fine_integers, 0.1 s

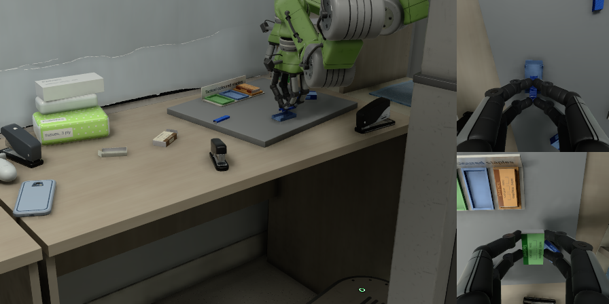R 481 -144 90, 0 0 -100, -4 -100 0, 31, tips 18 -23 147, 18 24 146, -18 24 146, -18 -24 146. L 360 -15 57, 0 -1 -100, 99 -13 0, 0, tips 18 7 145, 18 -8 145, -18 -8 145, -18 9 145. Base. Camera -645 1334 625, 62 -68 -39, -74 -67 1
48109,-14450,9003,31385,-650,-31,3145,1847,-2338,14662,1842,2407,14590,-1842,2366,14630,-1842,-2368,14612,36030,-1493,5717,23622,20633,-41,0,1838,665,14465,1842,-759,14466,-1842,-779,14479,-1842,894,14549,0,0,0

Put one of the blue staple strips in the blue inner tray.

48125,-14440,8997,31384,-650,-33,1668,1844,-1582,14448,1942,1152,14194,-1742,1052,14282,-1742,-1123,14209,35948,-1271,5566,23617,20642,-43,0,1839,242,14257,1842,-42,14158,-1842,12,14134,-1842,-83,14150,-5,1,0
